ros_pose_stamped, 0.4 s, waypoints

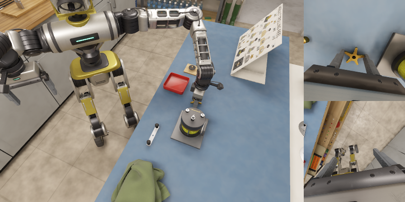R 344 -211 309, 0 0 -100, 0 -100 0, 110. L 394 446 14, 0 0 -100, 70 -71 0, 58. Base. Camera 862 25 793, -57 21 -79, 36 93 -2
right_pose: {position: {x: 0.3436, y: -0.2110, z: 0.3091}, orientation: {x: -1.000, y: 0.000, z: 0.000, w: 0.000}}
right_gripper: {position: 0.1100}
left_pose: {position: {x: 0.3942, y: 0.4462, z: 0.0138}, orientation: {x: 0.925, y: 0.380, z: 0.001, w: 0.002}}
left_gripper: {position: 0.0578}
base: {forward: 0.0000, left: 0.0000, turn_left: 0.000}

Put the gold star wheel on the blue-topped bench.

right_pose: {position: {x: 0.3437, y: -0.2111, z: 0.3089}, orientation: {x: -1.000, y: 0.000, z: 0.000, w: 0.000}}
left_pose: {position: {x: 0.3942, y: 0.4462, z: 0.0128}, orientation: {x: 0.925, y: 0.381, z: 0.001, w: 0.001}}
left_gripper: {position: 0.0748}
base: {forward: 0.0001, left: -0.0001, turn_left: 0.000}
